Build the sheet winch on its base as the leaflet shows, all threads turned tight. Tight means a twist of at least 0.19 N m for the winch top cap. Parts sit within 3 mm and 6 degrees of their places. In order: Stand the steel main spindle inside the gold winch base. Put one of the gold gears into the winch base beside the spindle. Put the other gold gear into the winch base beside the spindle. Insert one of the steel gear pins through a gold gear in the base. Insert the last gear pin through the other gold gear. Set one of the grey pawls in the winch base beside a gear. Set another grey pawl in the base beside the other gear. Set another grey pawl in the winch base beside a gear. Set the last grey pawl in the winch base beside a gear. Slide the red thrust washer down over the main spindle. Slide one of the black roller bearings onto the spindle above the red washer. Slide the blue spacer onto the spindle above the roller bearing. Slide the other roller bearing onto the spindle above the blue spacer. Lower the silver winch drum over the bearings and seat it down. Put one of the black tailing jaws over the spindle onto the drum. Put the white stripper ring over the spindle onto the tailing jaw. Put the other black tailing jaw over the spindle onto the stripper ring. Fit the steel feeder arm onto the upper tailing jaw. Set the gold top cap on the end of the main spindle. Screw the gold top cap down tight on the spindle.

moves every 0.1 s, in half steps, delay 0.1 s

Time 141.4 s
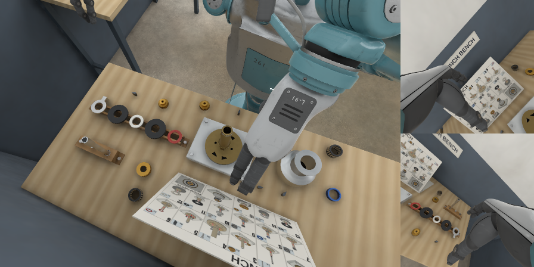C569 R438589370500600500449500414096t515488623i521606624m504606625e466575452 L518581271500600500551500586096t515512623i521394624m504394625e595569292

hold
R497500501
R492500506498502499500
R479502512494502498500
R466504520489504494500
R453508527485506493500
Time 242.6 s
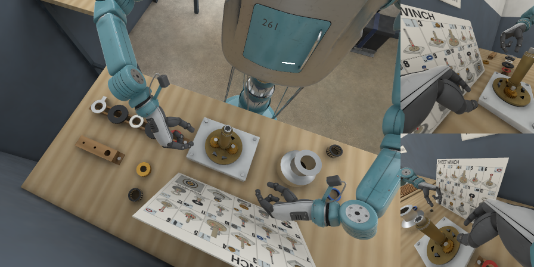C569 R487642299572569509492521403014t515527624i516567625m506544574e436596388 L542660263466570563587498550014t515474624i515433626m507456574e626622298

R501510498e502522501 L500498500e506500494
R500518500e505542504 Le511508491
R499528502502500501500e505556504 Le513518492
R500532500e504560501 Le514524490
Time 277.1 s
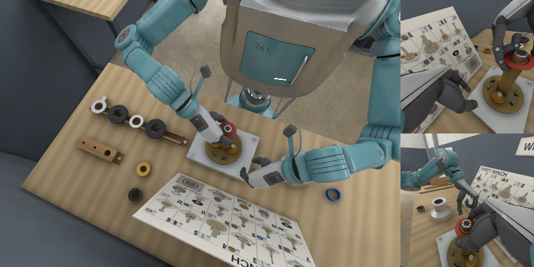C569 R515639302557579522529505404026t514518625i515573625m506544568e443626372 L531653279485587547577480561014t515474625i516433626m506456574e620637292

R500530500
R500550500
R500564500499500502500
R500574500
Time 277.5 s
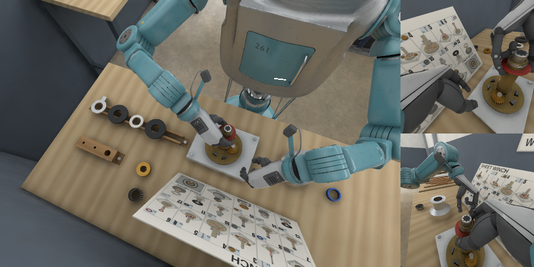C569 R515644302557579522529505404026t514518625i515573625m506544568e443629373 L531653279485587547577480561014t515474625i516433626m506456574e620637292

R500572500
R500564500
R502552501
R500536500
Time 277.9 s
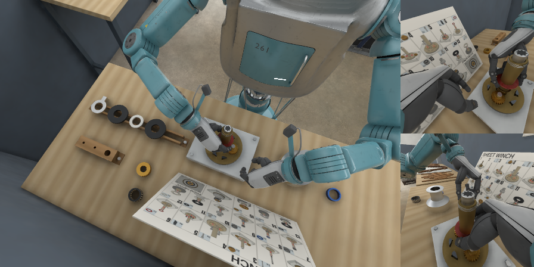C569 R515659302557579522529505404026t514518625i515573625m506544568e445635377 L531653279485587547577480561014t515474625i516433626m506456574e620637292

R500522500
hold
R500504500
hold
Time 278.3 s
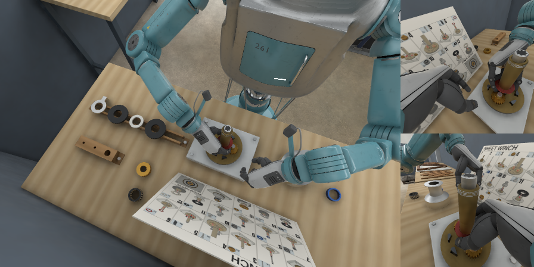C569 R515664302557579521529505404025t514518625i515573625m506544568e446637378 L531653279485587547577480561014t515474625i516433626m506456574e620637292

hold
Ri500498500
Rt500501500i500499500
Rt500499500i500501500
Rt500498500i500501500
Rt500498500i500502500
Rt500497500i500502500
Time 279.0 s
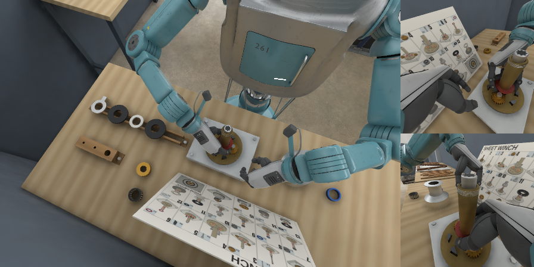C569 R515665302557579521529505404028t514516625i515574625m506544568e446637378 L531653279485587547577480561014t515474625i516433626m506456574e620637292

Rt500495500i500506500m500500501
Rt500492500i500510500m500500503
Rt501494500m500500504
Rm500500502
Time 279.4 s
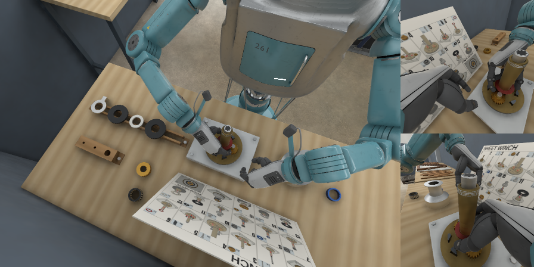C569 R515665302557579521529505404038t514510625i515582625m506543570e446637378 L531653279485587547577480561014t515474625i516433626m506456574e620637292

Rm500500503
Rm500500503
Rm500501504
Rm500501504
R502500501
hold
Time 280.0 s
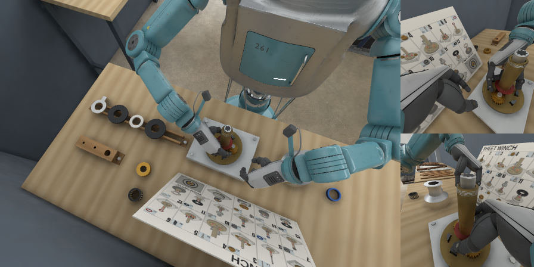C569 R514664302557579521529505404042t515508625i515585625m506544574e446637378 L531653279485587547577480561014t515474625i516433626m506456574e620637292

R500498500
R490494497m500500501
R478490495
R463478492m500499499
R454464493
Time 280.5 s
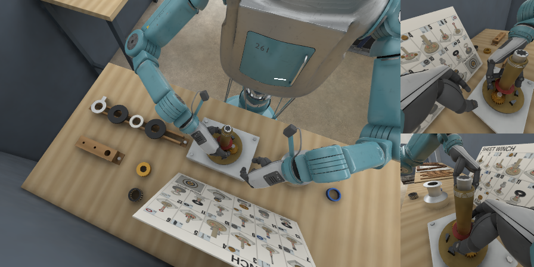C569 R512663301557579521529505404042t515508625i515585625m506544576e446636378 L531653279485587547577480561014t515474625i516433626m506456574e620637292

R451456495m500500498e478468503
R454456498m500500499
R465466497
R477478499
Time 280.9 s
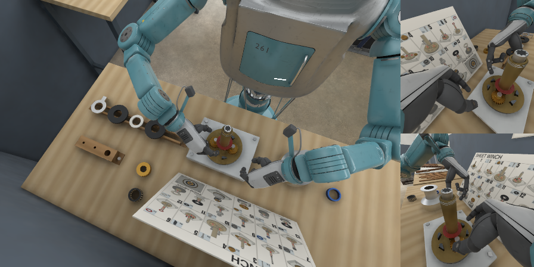C569 R503655300557579521529505404042t515508625i515585625m506544574e442630379 L531653279485587547577480561014t515474625i516433626m506456574e620637292

R490488499
hold
hold
hold
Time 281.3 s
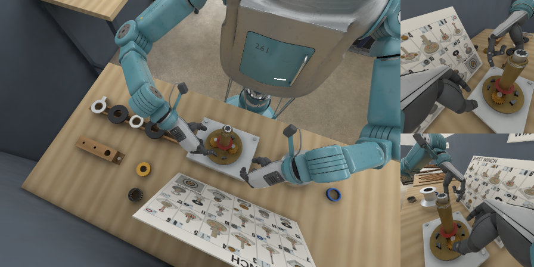C569 R500652300557579521529505404042t515508625i515585625m506543574e441629379 L531653279485587547577480561014t515474625i516433626m506456574e620637292

Ri501501501
Rt500496500i502507501m500501511
Rt500488500i504513500m499510532
Rt500483499i505517499m498539547
Rt500484498i505514498m498559538
Rm499545518
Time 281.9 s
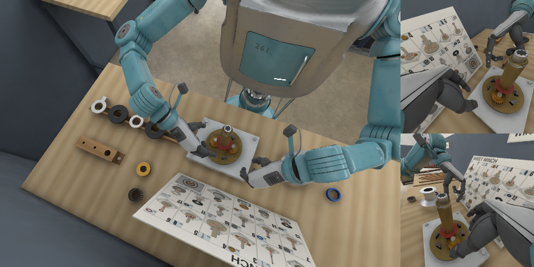C569 R500652300557579521529505404074t515494624i519601625m505564616e441629379 L531653279485587547577480561014t515474625i516433626m506456574e620637292

Rm500526502
Rm500512500
Rm500508500
hold
